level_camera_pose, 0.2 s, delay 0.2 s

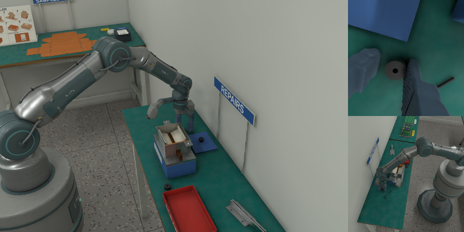R 0 884 1283, -2 100 -1, -95 -3 -30, 35. Base. Camera 898, -2 53 85, 100 3 0
R500721571498600499405497470035 B500500500

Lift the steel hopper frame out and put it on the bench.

R500716571498600499405498470035
